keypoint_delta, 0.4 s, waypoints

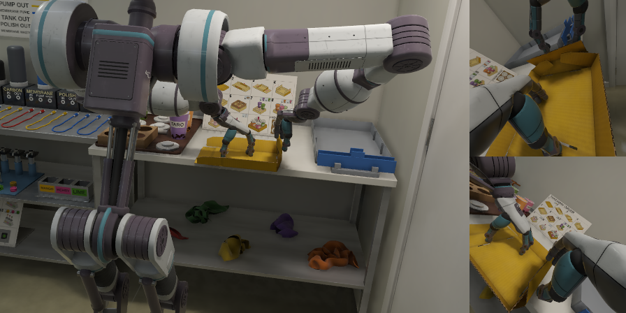R 216 544 1636, -5 97 24, -22 -25 94, 63, tips 23 17 154, 29 102 155, 6 99 155. L 49 632 1697, 0 100 1, -87 1 -50, 103, tips 21 3 153, 30 -119 155, 5 -120 153. Base. Camera 1452, 2 35 93, 100 -6 0

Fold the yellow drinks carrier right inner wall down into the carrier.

R515502506508500489474503488t498496500i500501500m500503500 L498513500505499501497500497t501500500m500501501 B500500500
